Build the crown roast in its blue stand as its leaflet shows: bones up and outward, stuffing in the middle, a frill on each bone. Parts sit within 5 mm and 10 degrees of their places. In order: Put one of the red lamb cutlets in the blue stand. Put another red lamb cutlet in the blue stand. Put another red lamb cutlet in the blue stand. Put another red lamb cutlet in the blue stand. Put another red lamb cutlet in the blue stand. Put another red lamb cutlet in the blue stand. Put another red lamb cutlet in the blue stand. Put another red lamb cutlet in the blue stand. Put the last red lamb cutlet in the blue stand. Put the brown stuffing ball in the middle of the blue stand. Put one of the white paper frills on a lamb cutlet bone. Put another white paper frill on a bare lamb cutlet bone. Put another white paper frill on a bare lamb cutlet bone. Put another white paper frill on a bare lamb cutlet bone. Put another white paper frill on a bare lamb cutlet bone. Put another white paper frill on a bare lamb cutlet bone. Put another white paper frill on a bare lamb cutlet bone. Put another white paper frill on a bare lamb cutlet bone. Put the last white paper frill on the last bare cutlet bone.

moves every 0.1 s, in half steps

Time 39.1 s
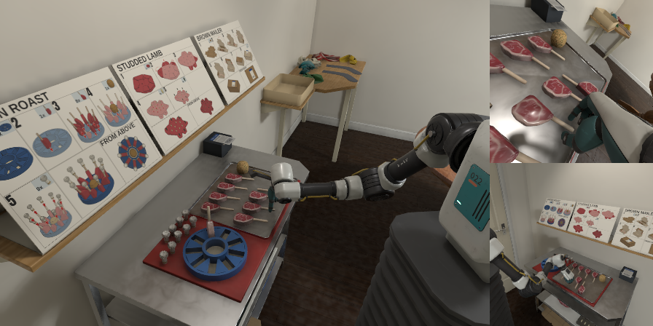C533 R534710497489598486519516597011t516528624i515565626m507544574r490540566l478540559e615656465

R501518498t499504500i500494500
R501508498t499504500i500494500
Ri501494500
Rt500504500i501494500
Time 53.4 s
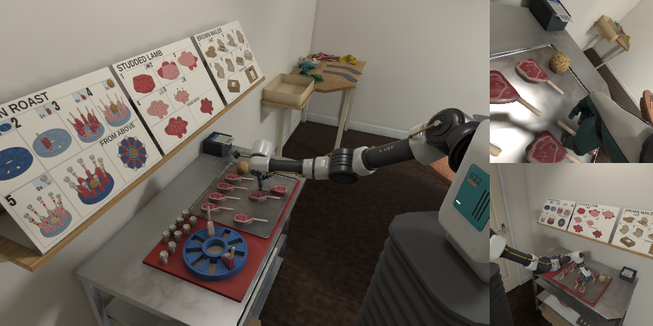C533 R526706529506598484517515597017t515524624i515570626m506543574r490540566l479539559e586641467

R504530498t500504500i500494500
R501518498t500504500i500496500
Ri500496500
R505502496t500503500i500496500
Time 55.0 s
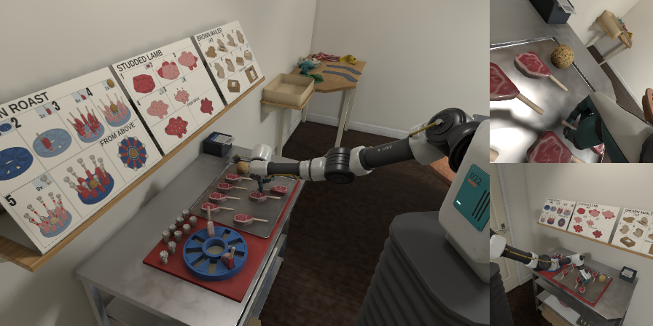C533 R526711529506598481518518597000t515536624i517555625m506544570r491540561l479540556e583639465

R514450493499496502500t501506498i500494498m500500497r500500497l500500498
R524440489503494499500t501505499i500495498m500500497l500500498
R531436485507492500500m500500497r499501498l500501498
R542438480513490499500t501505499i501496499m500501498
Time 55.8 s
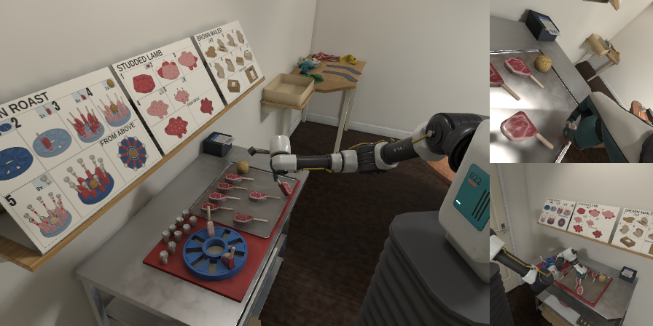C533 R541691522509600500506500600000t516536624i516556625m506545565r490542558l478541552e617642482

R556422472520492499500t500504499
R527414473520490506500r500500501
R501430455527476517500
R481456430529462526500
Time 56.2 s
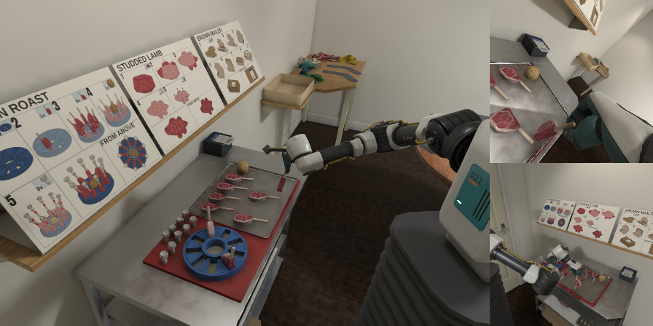C533 R549677517505599515499485599000t516536624i516556625m506545566r490542559l478541553e628626495

R467470412524446525500
R457480401515438517500
R450486393509434508500
R443490389504432505500
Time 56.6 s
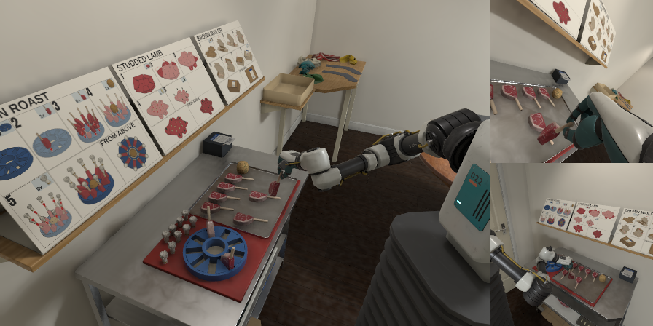C533 R541672500482595527466469589000t515535624i516556625m506545566r490542559l478541553e636638487

R442494388501434503500
R442496388500434500500
R442496388500436500500
R440496387499436502500
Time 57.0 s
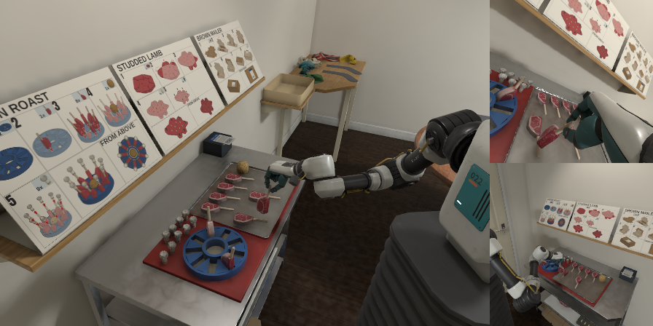C533 R530671477472594517430468564000t515535624i516556625m506545566r490542559l478541553e636653472

R441496385497436501500
R441496385497434501500
R442496388499436502500
R446496396499442502500
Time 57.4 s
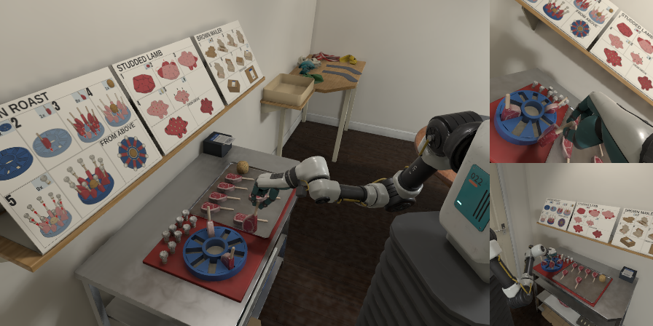C533 R516671452468595501408468523000t515535624i516556625m506545566r490542559l478541553e629662456

R454496413499450502500
R468496436499462502500
R480498461497478501500
R490498479497488501500
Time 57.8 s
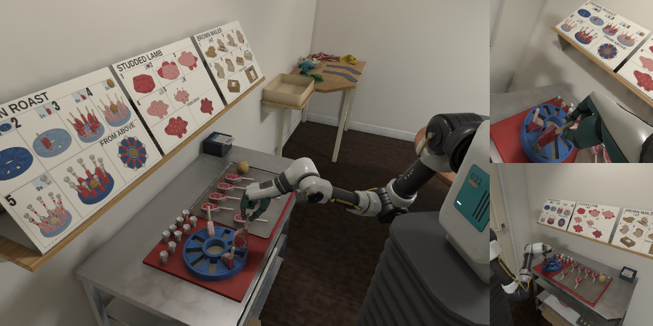C533 R509671438468594492405468498000t515535624i516556625m506545566r490542559l478541553e621665449

hold
hold
hold
hold
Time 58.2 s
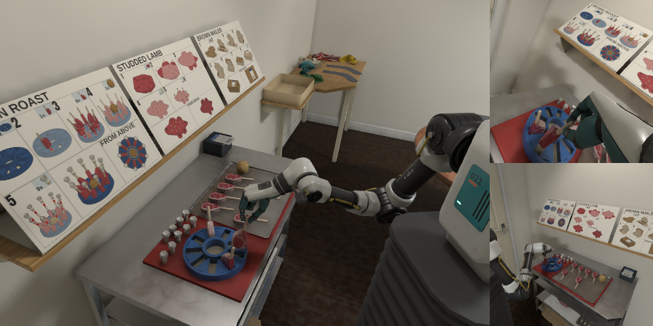C533 R509671437468594491406468496000t515535624i516556625m506545566r490542559l478541553e620664449

hold
R499498497
hold
R499498497
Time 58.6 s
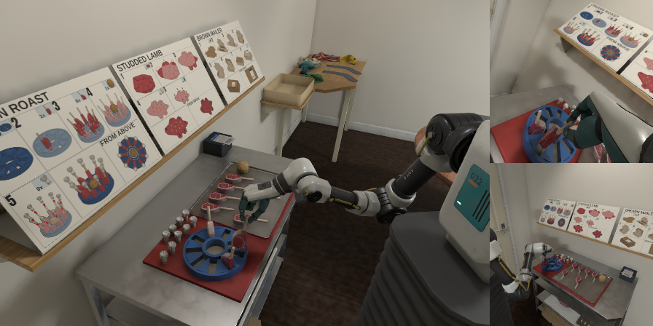C533 R508671437468594491405468496000t515535624i516556625m506545566r490542559l478541553e620664449

hold
hold
hold
R500512500501496506500
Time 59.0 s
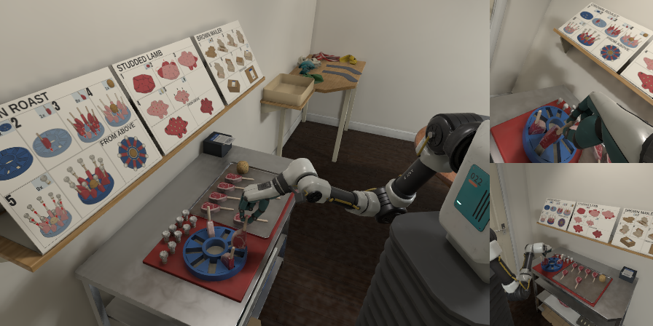C533 R508671437468594491406468496000t515535624i516556625m506545566r490542559l478541553e620664449

R499528504501494510500
R500540507500492512500
R501542506498494511500
R501542503
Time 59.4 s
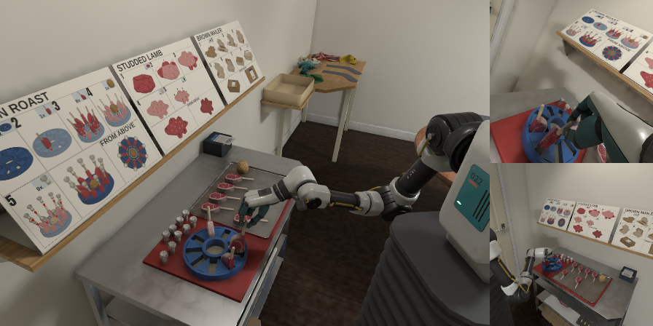C533 R508679438462592489408461492000t515535624i516556625m506545566r490542559l478541553e625664451

R499538497
R500530488502500501500
R502522482
R502516482
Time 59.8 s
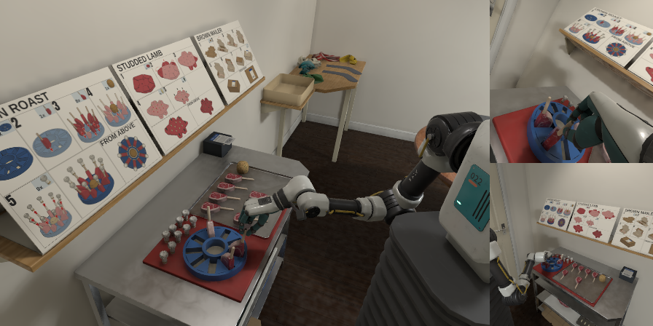C533 R508686437461591489409460491000t515535624i516556625m506545566r490542559l478541553e627666447

R502510487
R502504494
Rt499504499m500499501
R501500498
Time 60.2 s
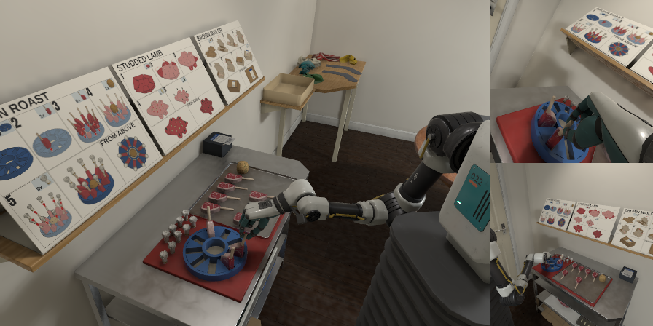C533 R508687435461591489409460491000t515535624i516556625m506544566r490542559l478541553e628666445

hold
hold
Rt500502499i500498499
Rt501500500i500499500
Rt500498500i500502500
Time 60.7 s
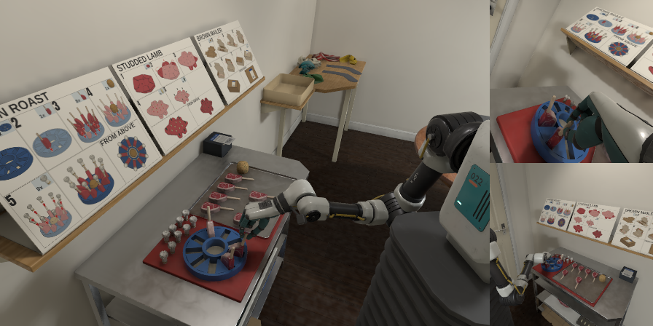C533 R508687435461591489409460491001t515535624i516557625m506544567r490542559l478541553e628666445

Rt500496500i500504500
Rt500489500i499512500m500500502r500500502l500500501
Rl501498503
Rt500494500m500500502
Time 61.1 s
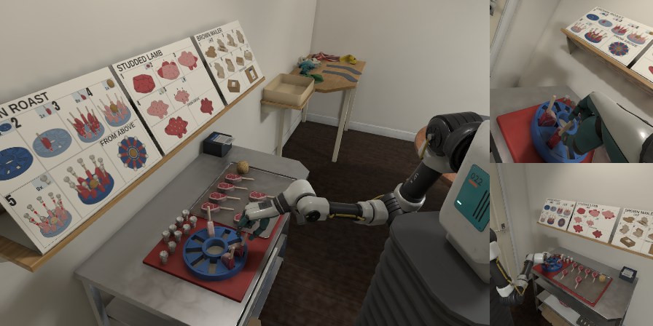C533 R508688435461591489409460491014t515526624i515566625m506544568r490542561l478540555e628666445

Rm500500502r500500502l500500503
Rm500500502r500500502l500500503
Rm500500502r500500502l500500502
Rm500500502r500500502
Rm500500502l500500501
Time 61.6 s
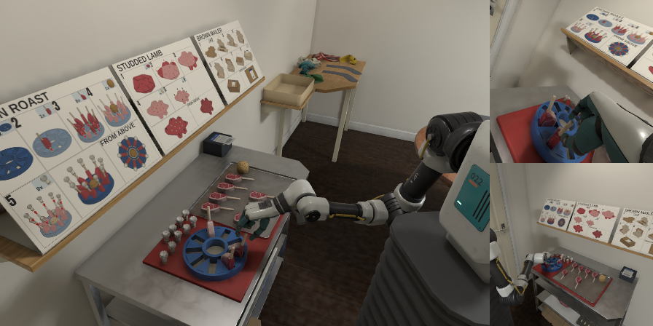C533 R508688435461591489409460491017t515524624i515569625m506543571r490542564l478539558e628666445

R504482498m500500502r500499501
R509458497m500500502r500499501
R516446508498508496500m500500502r500499501
R523456531492520490500r500499501
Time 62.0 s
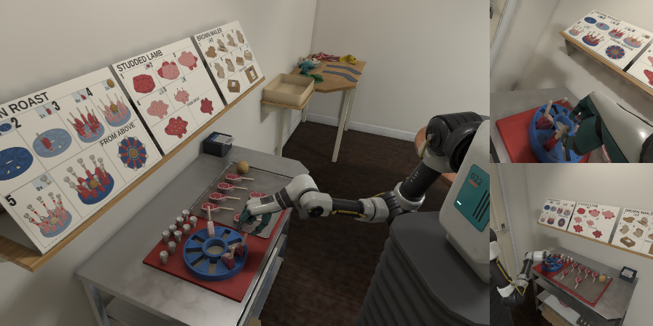C533 R510681436461592489408461493017t515524624i515569625m507543573r490541565l478539559e628666447

R527478561487536484500
R532498586484552480500
R534514598483560479500
R534520601484564477500
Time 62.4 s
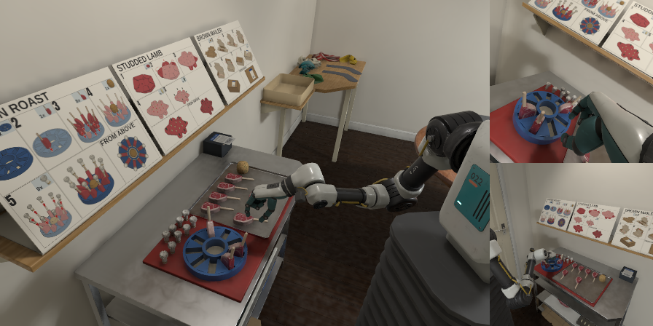C533 R517680452470595489408474527017t515524624i515569625m507543574r490540566l478539559e632660460

R533524603484566477500
R534524601485566479500
R536526602486568481500
R534526601488566482500
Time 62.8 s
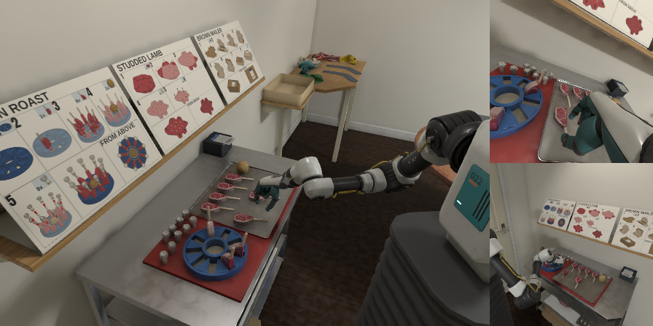C533 R524686473479597490428492569017t515524624i515569625m507543574r490540566l478539559e632652473

R536526602488568482500
R536526602489568481500
R537528601489568483500
R536526598489568483500
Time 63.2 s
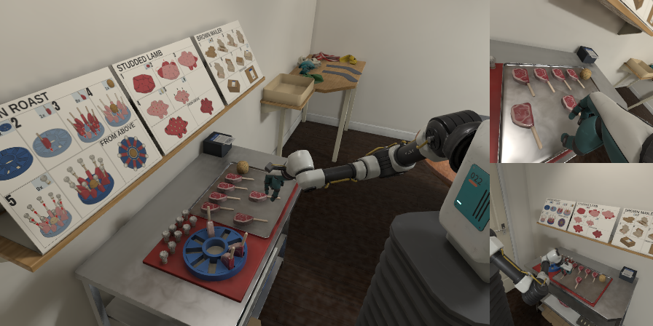C533 R531691492485598489462504592017t515524624i515569625m507543574r490540566l478539559e629644482

R538530596488566485500
R535536592489564488500
R530544572492552490500
R519552541496532495500
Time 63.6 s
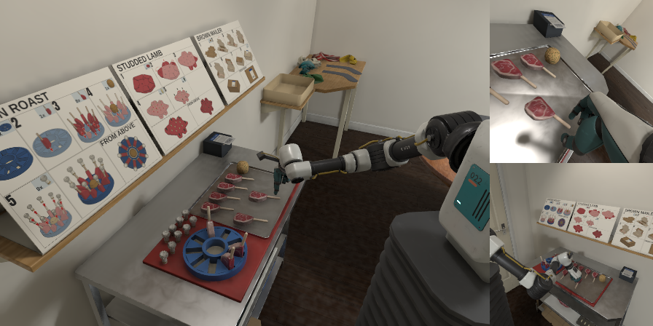C533 R540700513488598487512515598017t515524624i515569625m507543574r490540566l478539559e623641484

R507544514499512497500
R502522501
hold
hold
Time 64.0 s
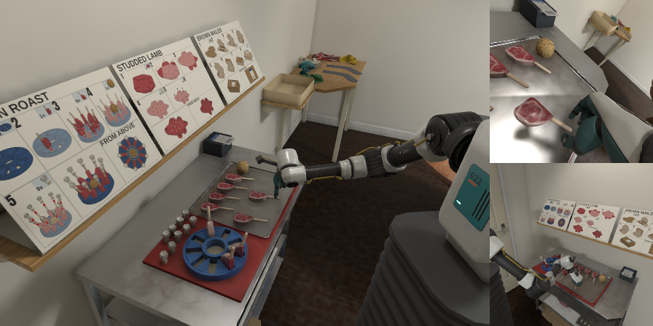C533 R540706515489598487517515597017t515524624i515569625m507543574r490540566l478539559e621645480

R501496498500500500500
hold
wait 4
R500496500
hold
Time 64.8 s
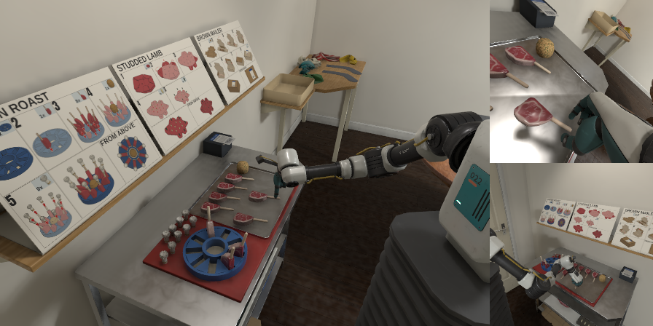C533 R541706515489598486517515597017t515524624i515569625m507543574r490540566l478539559e621645480

hold
hold
R502514497t500505500i500496500
R504530498
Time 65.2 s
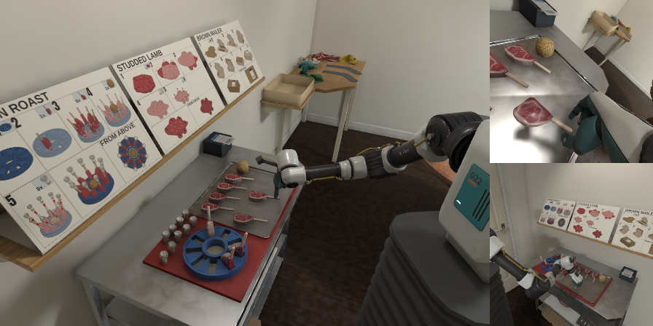C533 R541707515489598487517515597015t515525624i515568625m507543574r490540566l478539559e621645480

R502532497i500496500
R501520498t500504500i500496500
R499508497i500496500
R501502498t500504500i500496500
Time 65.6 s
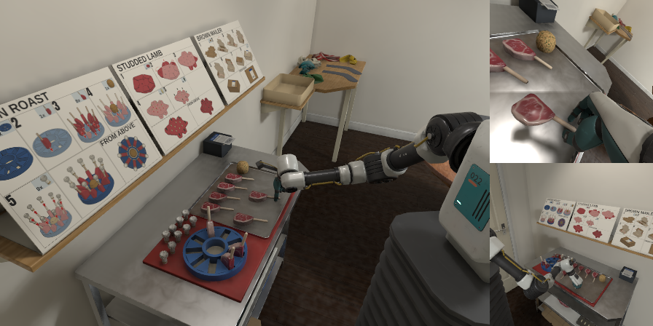C533 R541712515489598487517515597007t515531624i515563625m507543574r490540566l478539559e621648477

Rt500504500i500496500
Rt500504500i500496500
Rt500504500i500496500
Rt500504500i500496500
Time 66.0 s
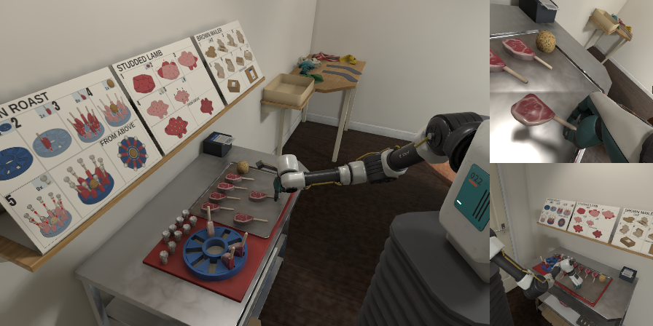C533 R541712516489598487517515597000t515535624i516558625m507543574r490540566l478539559e621648477

Rt500502500i501496500
Rt500503499i500497499
Rt501510496i502491496m500500498r500501498l501500498
Rt502516494i503485494m500500497r500500497
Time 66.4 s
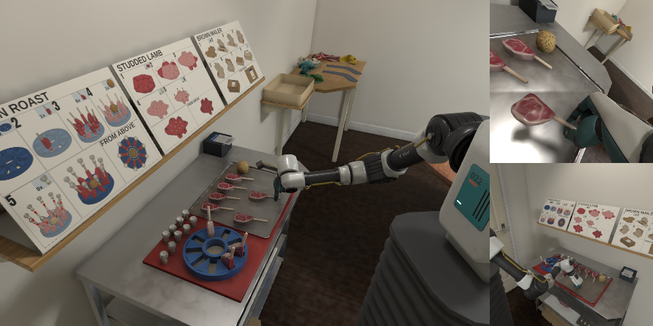C533 R541712516489598487517515597000t515536624i516557625m507543574r490540565l478539559e621648477

Rt502516494i503485494m500500497r500500497l501500497
R499492497497500501500t501512496i501488496m500500497r500500497
R498484499492500502500t501509497i501491497m500500497r500500497l501500498
R492462505489502502500t501508498i501492497m500500497r500500497l500500498
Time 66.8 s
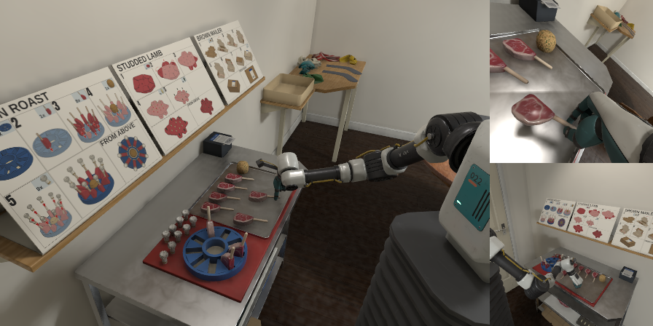C533 R541711515488598483517519597000t515537624i516556625m507543569r490540561l479540555e621647478

R483438508489504502500t500506498i501493498m500500497r500500497l500500498
R464418515492508502500i500494498m500500497l500500498
R443414522492514502500t500506498i500495498m500500497r500501498l500501498
R427424528497518501500t501505498i501495498m500501498
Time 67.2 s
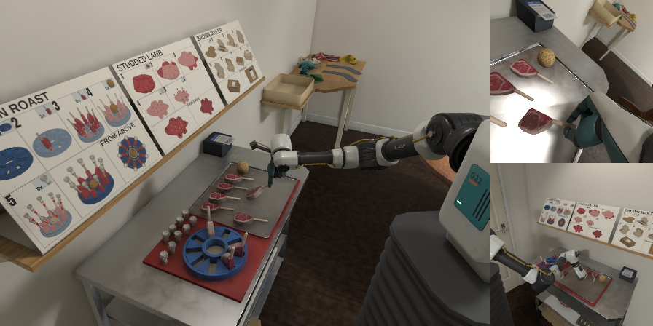C533 R532695520485596478524525594000t515537624i516557625m507544565r490541558l479540553e615640483

R417440532503518499500t501505499r499502499l500501499
R425444523507514497500t501504499i501496499l500501500
R446424513507510497500m500500501r500501501
R470416502503500488500r500500501l500500501
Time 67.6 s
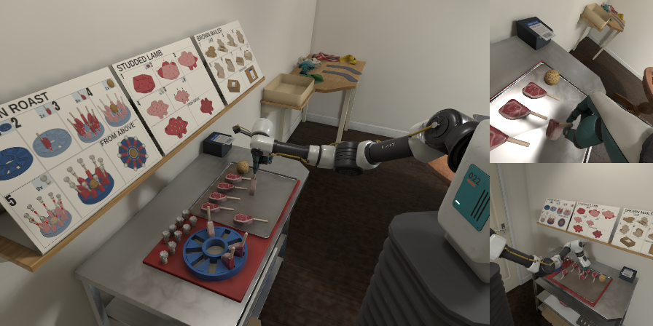C533 R518682525485597482533522592000t515536624i516557625m507544565r490542558l478541553e593638475

R489434488491484470500
R492460468482470455500
R492476454481460449500
R488484442485452454500m500500501
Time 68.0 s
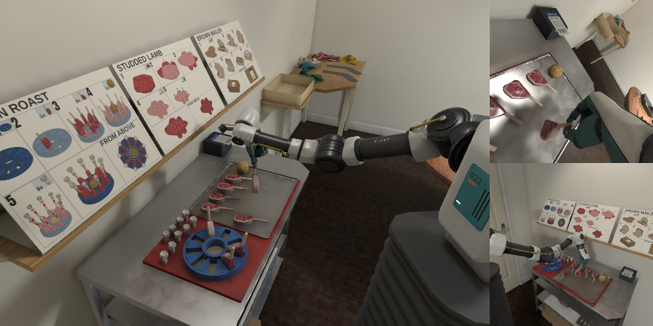C533 R517674518520594472519525595000t516536624i516557625m507544566r490542559l478541553e575629466

R483488431487444461500
R476490423492438471500
R472492415498432482500
R468496410499430490500
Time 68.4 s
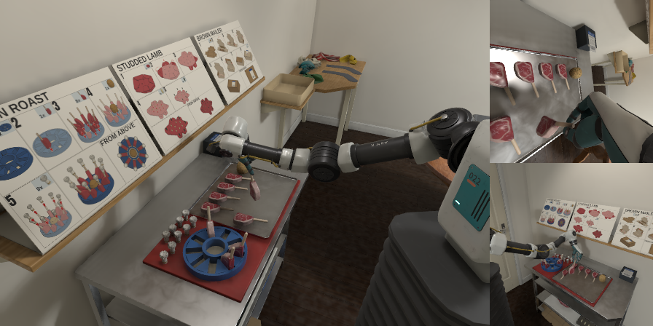C533 R512673503548586484480528594000t516536624i516557625m507544567r490542559l478541553e567630455

R466498409501432496500
R465498408500432500500
R467498407499430502500
R470496407497430501500
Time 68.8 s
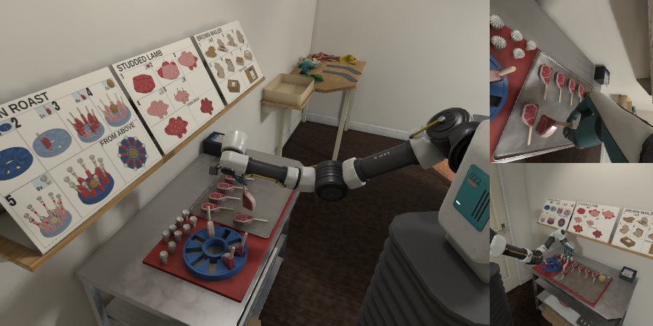C533 R505673485550586509438529573000t516536624i516557625m507544567r490542559l478541553e571640445

R471496409500430500500
R471498409500432500500
R471498409500430500500
R472498410498430499500
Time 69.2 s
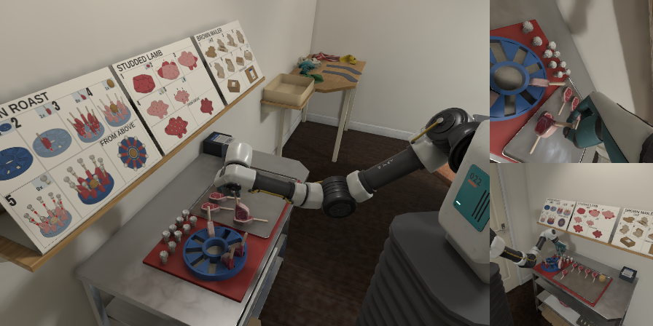C533 R498673470542586529413529541000t516536624i516557625m507544567r490542559l478541553e574647435

R474496409497430501500
R477496411497432501500
R477496411500430500500
R476496413500430500500
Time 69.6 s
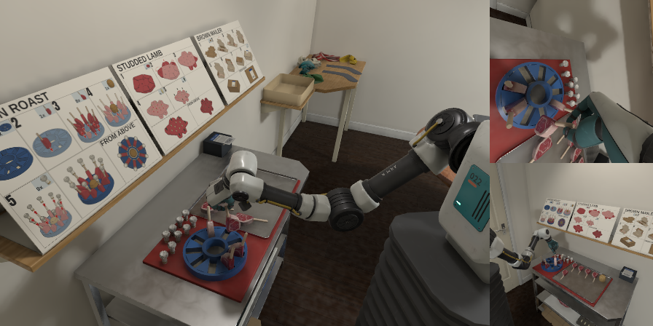C533 R491673450520586547405529487000t516536624i516557625m507544567r490542559l478541553e577650425

R476496413500430500500
R477494414500432500500
R479494412500430500500
R481492416500430500500
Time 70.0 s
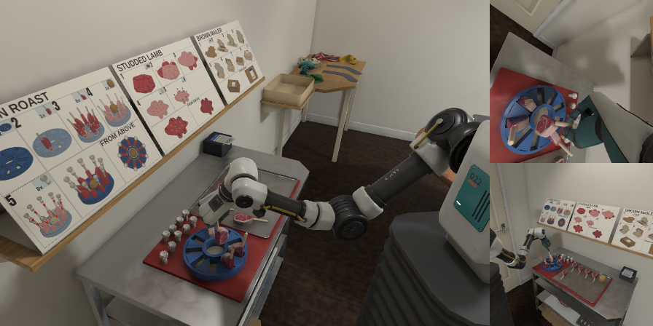C533 R485673432496586551423530444000t516536624i516557625m507544567r490542559l478541553e577650417

R480490418499430502500
R480490425497436501500
R484492437498446499500
R491494456500462500500
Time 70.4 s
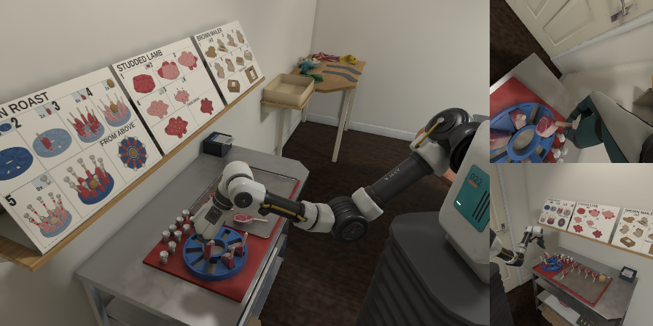C533 R480672418475586545452530417000t516536624i516557625m507544567r490542559l478541553e575648412

R497494472499476502500
R502494487499488502500
hold
hold
